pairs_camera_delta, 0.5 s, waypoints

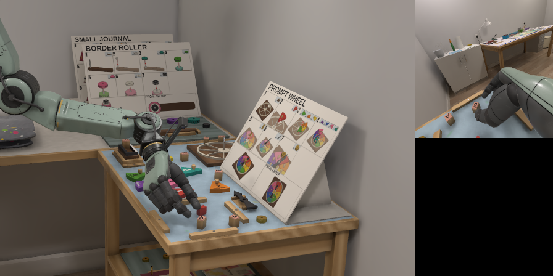R -42 167 1659, 66 75 -8, -40 25 -88, 19, tips 19 30 148, 20 83 150, 8 52 90, -13 48 79. Base. Camera 690, 4 -96 -29

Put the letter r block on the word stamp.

position x=+20 y=+23 z=-4 rotation rx=+0.0 ry=-0.4 rz=+0.0 grip=-4 thumb thumb_x=+0 thumb_y=+3 thumb_z=+0 index index_x=+0 index_y=-3 index_z=+0 middle middle_x=+0 middle_y=+0 middle_z=+0 ring ring_x=+0 ring_y=+0 ring_z=+0 | base forward=+0 left=+0 turn_left=+0.0
